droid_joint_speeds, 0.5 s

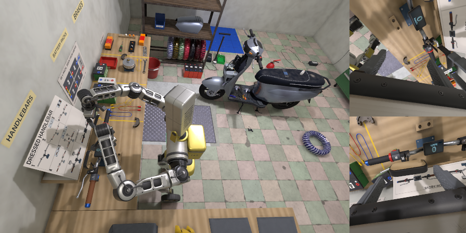R joints 111 13 -87 48 -80 109 -143, 553 -126 389, 0 0 -100, 0 100 0, 110. L joints 113 23 -82 86 -69 92 115, 448 18 401, 11 -26 -96, 71 -66 26, 94. Torso joints 457. Base. Camera 192 470 1353, -12 -54 -83, -99 3 12

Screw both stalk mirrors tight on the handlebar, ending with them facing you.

[0.00, 0.00, 0.00, 0.00, 0.00, 0.00, 0.00, 0.00, 0.07, -0.19, -0.17, -0.43, -0.06, 0.13, 0.43, 0.06, 0.000, 0.000, 0.000, 0.000]
